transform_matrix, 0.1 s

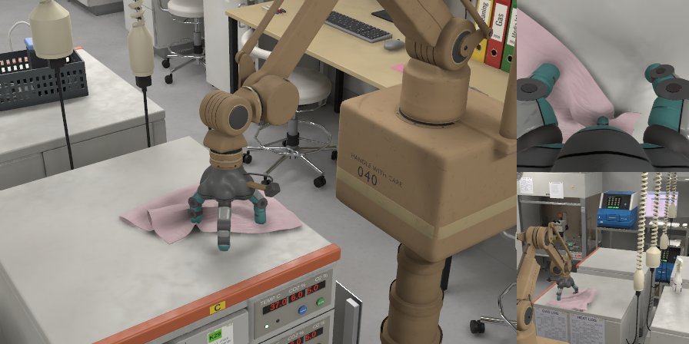R 657 94 1186, 8 10 -99, 99 -10 7, 119, tips 0 -71 119, 60 35 120, -60 35 119. Camera 1254 1091 1957, -48 -72 -49, -83 56 0
matrix: 0.093 0.992 0.085 0.657 0.989 -0.101 0.105 0.094 0.112 0.074 -0.991 1.186; gripper: 0.119; thumb: 0.000 -0.071 0.119; index: 0.060 0.035 0.120; middle: -0.060 0.035 0.119

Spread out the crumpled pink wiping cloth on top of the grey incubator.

matrix: 0.256 0.962 0.095 0.657 0.960 -0.264 0.096 0.078 0.117 0.066 -0.991 1.184; thumb: 0.000 -0.070 0.120; index: 0.061 0.035 0.120; middle: -0.059 0.034 0.120
